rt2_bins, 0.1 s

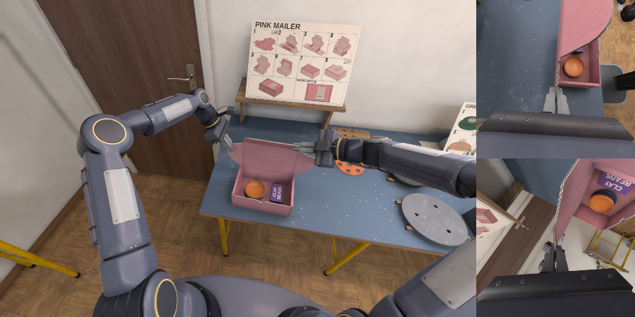R 560 -96 259, 34 85 -40, -81 5 -58, 3. L 601 139 178, -2 -50 -86, -100 6 -1, 2. Base. Head 10 48. Camera 50 13 742, 66 12 -74, 17 -98 0

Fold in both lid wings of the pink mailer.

0 125 128 124 126 101 128 247 128 128 128 128 128 128 247 128 128 128 128 128
